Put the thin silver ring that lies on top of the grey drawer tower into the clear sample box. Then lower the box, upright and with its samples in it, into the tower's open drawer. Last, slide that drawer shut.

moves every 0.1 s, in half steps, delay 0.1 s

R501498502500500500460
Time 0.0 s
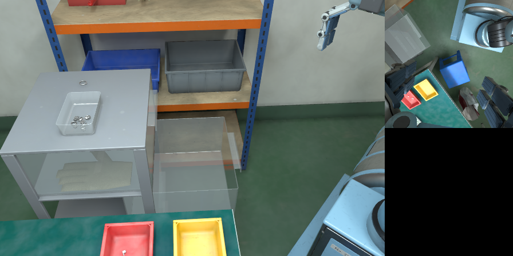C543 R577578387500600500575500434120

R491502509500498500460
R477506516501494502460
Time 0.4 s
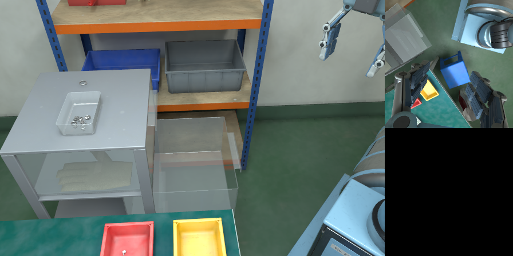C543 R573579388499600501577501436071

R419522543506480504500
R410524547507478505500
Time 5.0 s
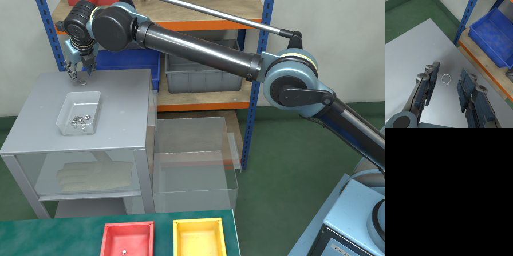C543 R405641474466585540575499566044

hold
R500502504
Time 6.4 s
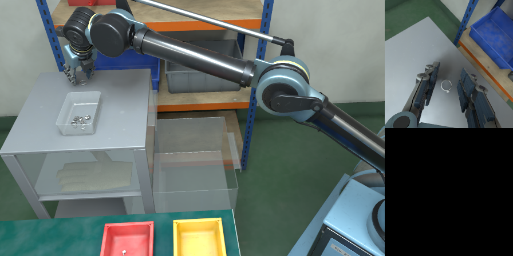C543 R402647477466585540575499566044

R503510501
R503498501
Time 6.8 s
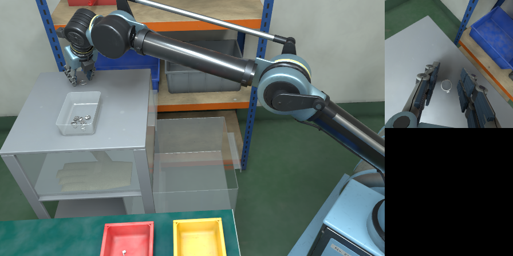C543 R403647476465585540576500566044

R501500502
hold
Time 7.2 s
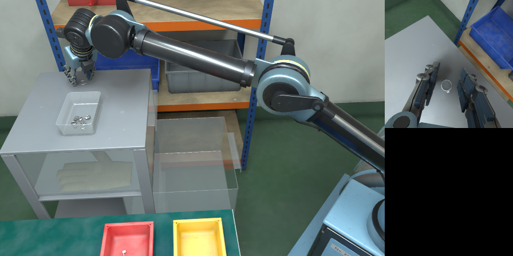C543 R402647476466585540575500566044

hold
R503502501
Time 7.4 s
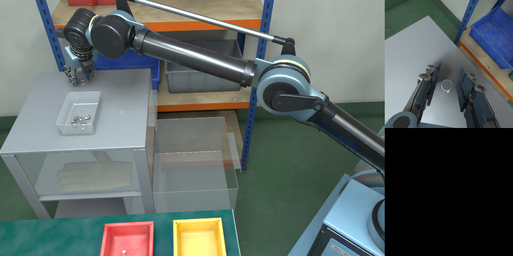C543 R402647476466585540575500566032

hold
hold
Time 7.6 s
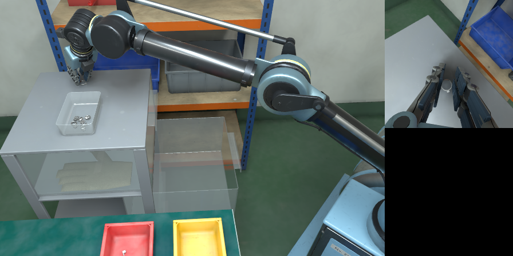C543 R403647476466585540576500566022

hold
R501500502500500500490
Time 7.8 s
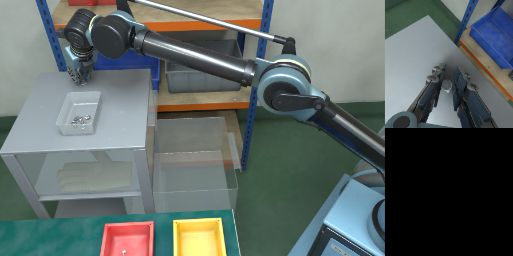C543 R403647476466585540576500566022

hold
hold
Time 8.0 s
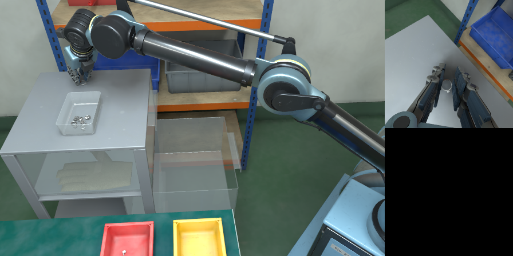C543 R403647476466585540576500566021

R503490496496504502500
R506476490490508503500
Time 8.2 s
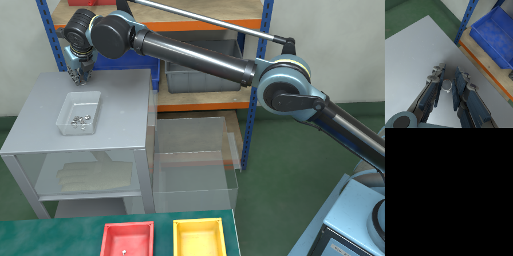C543 R402647476466585540576500565021

R511462477486512507500
R515454468482516509500
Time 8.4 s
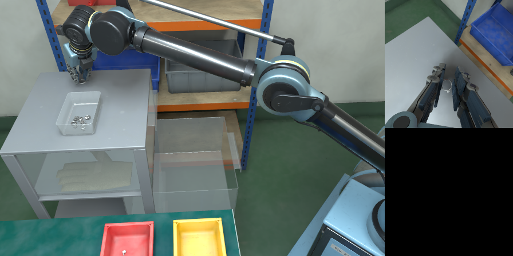C543 R403645475466586538578503563021

R520450454479520511500
R522452446475522508500
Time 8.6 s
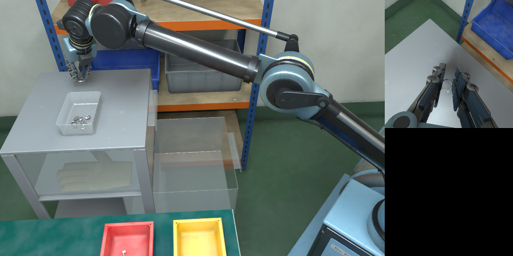C543 R405640471465587534582510557021

R525460438473524504500
R524470437473524500500
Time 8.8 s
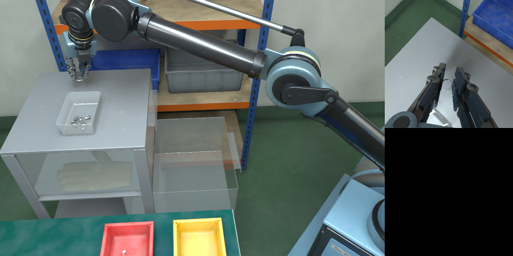C543 R407635464465589529586517549021

R523482435474522497500
R523490435473522495500
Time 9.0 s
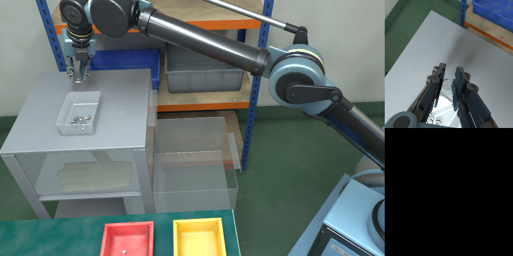C543 R409632457468592524589521539021

R523496435474524493500
R524496437475524490500
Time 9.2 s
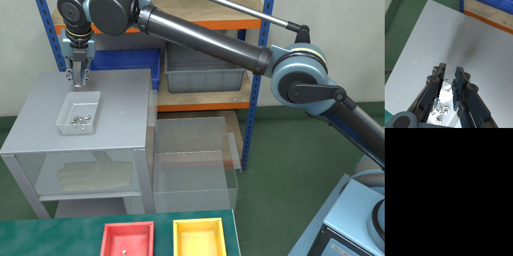C543 R411632450471594518593523530021

R523498439477522489500
R522498445478520491500
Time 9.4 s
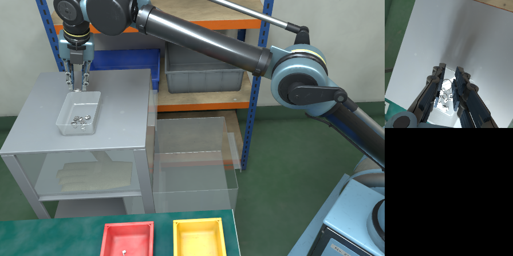C543 R414631444475596512596522520021

R517500454483516493500
R513498464486514494500
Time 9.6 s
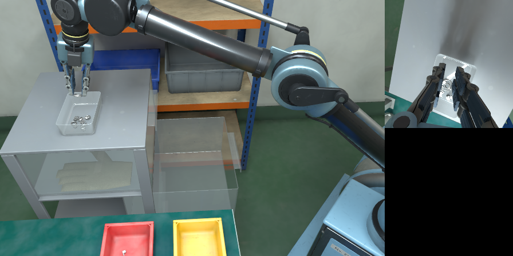C543 R416631438479597507597521511022

R510498475490510494500
R508498485494506496500
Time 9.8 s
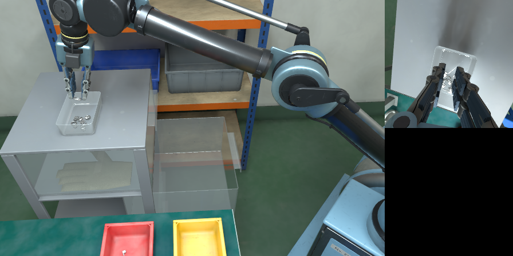C543 R417631434481598503598519506022

hold
hold
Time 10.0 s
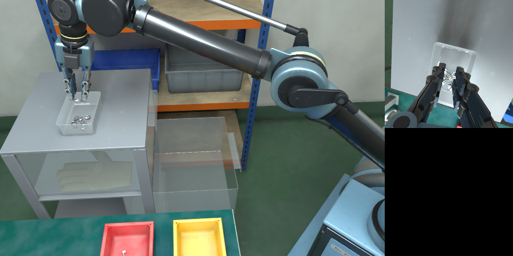C543 R417631433482598502598518504022

hold
R503498501
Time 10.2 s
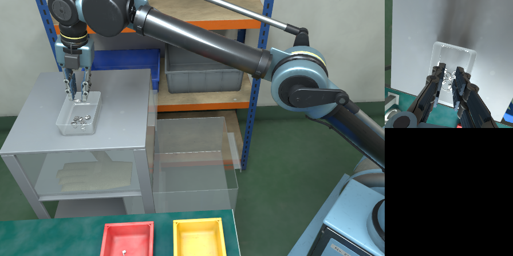C543 R417632433482598502598518504022

R501500502
R501510511499498498500
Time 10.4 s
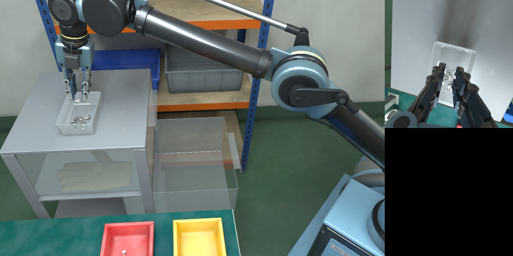C543 R417632433482598502598518504022

R500522522
R497540526499498498500
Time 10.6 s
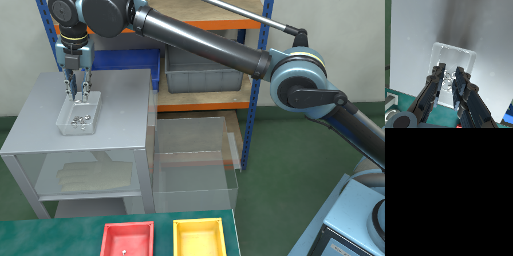C543 R417633434483598502598517505022

R495552521499498498500
R493552513
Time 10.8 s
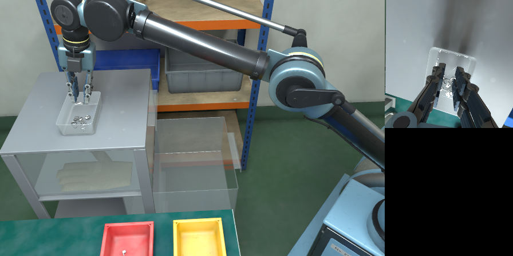C543 R416638436483599501598517505022

R495540507500498500500
R497526504
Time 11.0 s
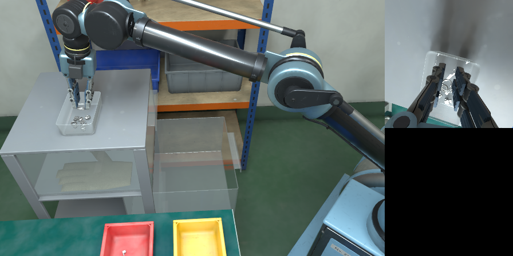C543 R416643437484599501598516506022

R499514503
R501504502
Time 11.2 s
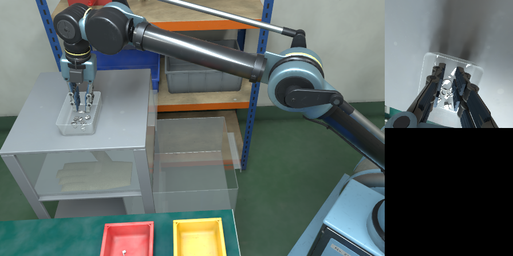C543 R415646437483599501598517506022

hold
hold
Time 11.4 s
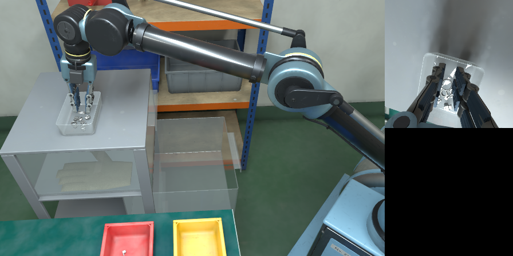C543 R415646437483599501598516506022

R503498501500500500512
hold
